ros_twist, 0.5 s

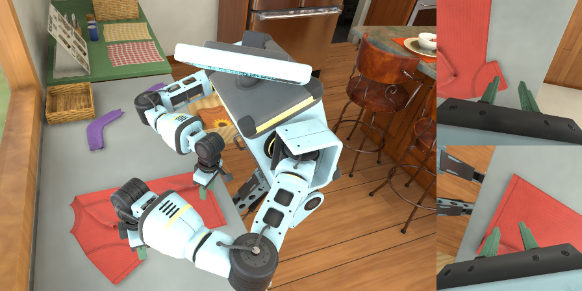R 256 70 875, 1 -1 -100, 75 66 0, 40. L 505 259 933, -1 1 -100, 1 100 1, 40. Base. Camera 511 782 1741, -28 -70 -65, -94 33 5

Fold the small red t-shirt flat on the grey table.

right_twist: {linear: {x: -0.009, y: 0.058, z: 0.009}, angular: {x: 0.00, y: 0.01, z: 0.60}}
right_gripper: {position: 0.040}
left_twist: {linear: {x: 0.058, y: -0.014, z: -0.048}, angular: {x: 0.00, y: 0.00, z: 0.00}}
left_gripper: {position: 0.040}
cmd_vel: {linear: {x: 0.000, y: 0.000}, angular: {z: 0.000}}
